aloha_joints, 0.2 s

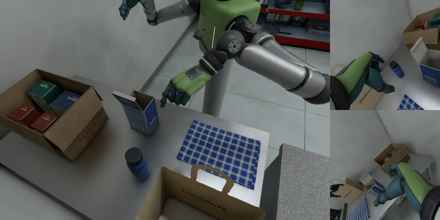R joints 55 42 -11 130 76 -81 97, 453 -115 420, 7 93 -36, 99 -10 -8, 96, tips 15 -12 123, 21 106 124, 4 106 125, -13 107 122, -28 104 102. L joints 97 92 -66 119 -103 72 -138, 473 434 346, 29 -8 -96, -94 -20 -27, 56, tips 15 2 124, 15 -95 125, 6 -43 74, -10 -41 66, -21 -39 60. Camera 613 806 783, -17 -62 -77, -93 35 -8
[1.697, 1.604, -1.160, 2.072, -1.791, 1.249, -2.416, 0.58, 0.015, 0.002, 0.124, 0.015, -0.095, 0.125, 0.006, -0.043, 0.074, -0.010, -0.041, 0.066, -0.021, -0.039, 0.060, 0.961, 0.738, -0.184, 2.261, 1.326, -1.409, 1.692, 1.00, 0.015, -0.012, 0.123, 0.021, 0.106, 0.124, 0.004, 0.106, 0.125, -0.013, 0.107, 0.122, -0.028, 0.104, 0.102]

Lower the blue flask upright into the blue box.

[1.625, 1.458, -1.199, 1.964, -1.912, 1.235, -2.561, 0.58, 0.015, 0.002, 0.125, 0.015, -0.095, 0.125, 0.006, -0.043, 0.074, -0.010, -0.041, 0.066, -0.021, -0.040, 0.059, 0.960, 0.738, -0.183, 2.261, 1.327, -1.409, 1.691, 1.00, 0.015, -0.012, 0.123, 0.021, 0.106, 0.124, 0.004, 0.106, 0.125, -0.013, 0.107, 0.122, -0.028, 0.104, 0.102]
